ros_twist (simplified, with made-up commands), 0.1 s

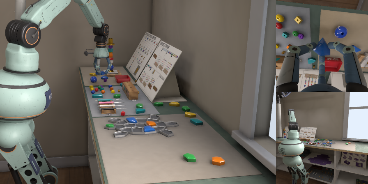R 353 439 881, 0 0 -100, 36 93 0, 37, tips 0 -26 146, 23 13 146, -23 13 146. Base. Camera 277 -1790 1362, 13 96 -26, 99 -13 2

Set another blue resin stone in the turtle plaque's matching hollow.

twist: {linear: {x: 0.068, y: -0.257, z: -0.002}, angular: {x: 0.00, y: -0.02, z: -0.41}}
gripper: {position: 0.022}
thumb: {thumb_x: 0.000, thumb_y: 0.000, thumb_z: 0.000}
index: {index_x: 0.000, index_y: 0.000, index_z: 0.000}
middle: {middle_x: 0.000, middle_y: 0.000, middle_z: 0.000}
cmd_vel: {linear: {x: 0.000, y: 0.000}, angular: {z: 0.00}}
